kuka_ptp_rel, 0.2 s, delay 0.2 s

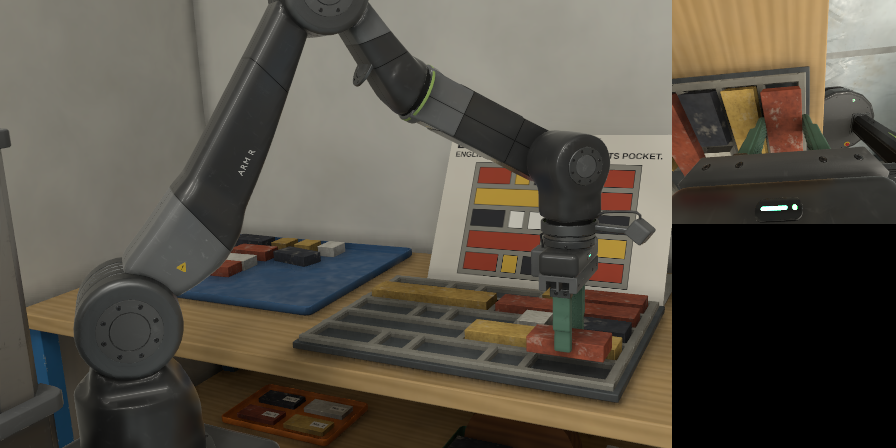R joints 43 42 77 0 60 -132, 414 -418 67, 0 0 -100, -100 1 0, 50. Torso joints 429. Base. Camera -540 -657 440, 83 51 -22, 51 -86 -6

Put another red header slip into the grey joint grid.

PTP_REL {A1 0.04, A2 1.16, A3 0.54, A4 0.00, A5 -1.70, A6 -0.04}
GRIP(39.5)
